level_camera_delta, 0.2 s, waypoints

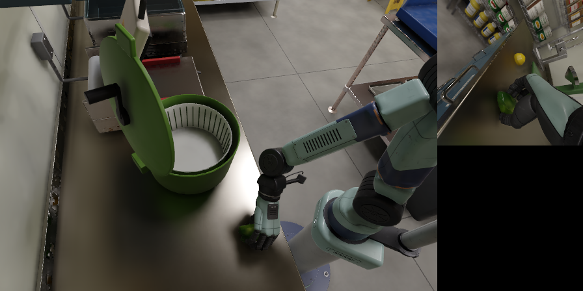R 163 758 210, -32 94 -11, 21 -4 -98, 46, tips 16 13 124, 21 74 126, 4 74 125, -12 73 121, -27 70 110. Camera 776, 6 82 56, 100 -7 0

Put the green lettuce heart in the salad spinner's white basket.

R499486501500502499484t500512499i500492499m500494499r500498499l500499500
